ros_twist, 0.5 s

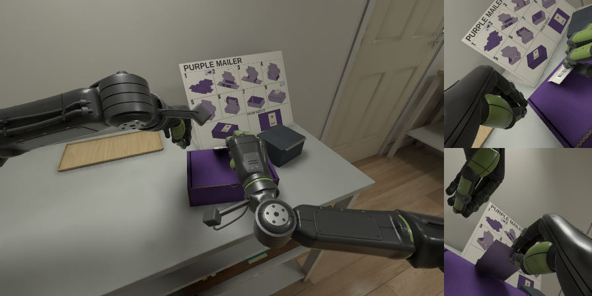R 516 92 144, 80 38 -47, 42 21 88, 0, tips 15 43 124, 20 54 125, 4 53 125, -12 52 121, -28 52 109. L 488 204 162, 20 1 -98, -98 -2 -20, 0, tips 15 -41 124, 21 -51 126, 4 -50 125, -12 -51 122, -28 -53 109. Base. Head 13 37. Camera 105 22 462, 77 18 -61, 22 -97 0

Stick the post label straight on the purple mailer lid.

right_twist: {linear: {x: -0.031, y: -0.013, z: -0.076}, angular: {x: 0.00, y: 0.00, z: 0.00}}
right_gripper: {position: 0.000}
right_thumb: {thumb_x: 0.000, thumb_y: 0.000, thumb_z: 0.000}
right_index: {index_x: 0.000, index_y: 0.000, index_z: 0.000}
right_middle: {middle_x: 0.000, middle_y: 0.000, middle_z: 0.000}
right_ring: {ring_x: 0.000, ring_y: 0.000, ring_z: 0.000}
right_little: {little_x: 0.000, little_y: 0.000, little_z: 0.000}
left_twist: {linear: {x: 0.114, y: -0.149, z: -0.052}, angular: {x: 0.00, y: 0.00, z: 0.00}}
left_gripper: {position: 0.000}
left_thumb: {thumb_x: 0.000, thumb_y: 0.000, thumb_z: 0.000}
left_index: {index_x: 0.000, index_y: 0.000, index_z: 0.000}
left_middle: {middle_x: 0.000, middle_y: 0.000, middle_z: 0.000}
left_ring: {ring_x: 0.000, ring_y: 0.000, ring_z: 0.000}
left_little: {little_x: 0.000, little_y: 0.000, little_z: 0.000}
cmd_vel: {linear: {x: 0.000, y: 0.000}, angular: {z: 0.000}}
head: {pan: 0.00, tilt: 0.00}
